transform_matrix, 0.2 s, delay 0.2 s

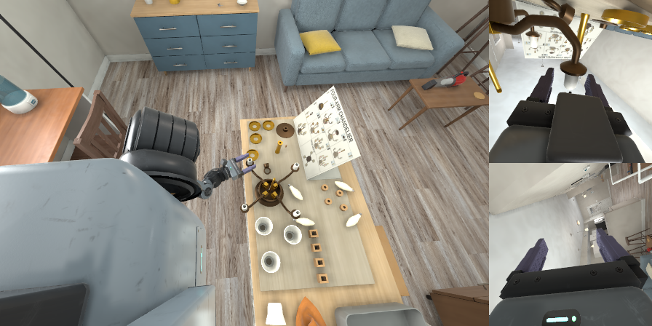R 579 -395 1515, 98 -5 18, 18 24 -95, 94. L 231 484 924, 92 40 0, -40 92 0, 62. Base. Head 85 63. Camera 165 62 1755, 4 44 -89, 100 -9 0
right matrix: -0.009 0.184 0.983 0.579 -0.969 0.241 -0.054 -0.395 -0.247 -0.953 0.177 1.515; gripper: 0.094
left matrix: 0.001 -0.399 0.917 0.231 -0.003 0.917 0.399 0.484 -1.000 -0.003 0.000 0.924; gripper: 0.062
base: 0.000 0.000 0.000
head: 1.483 1.108

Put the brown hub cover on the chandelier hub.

left matrix: 0.003 -0.399 0.917 0.231 -0.005 0.917 0.399 0.484 -1.000 -0.006 0.001 0.960
head: 1.481 1.108
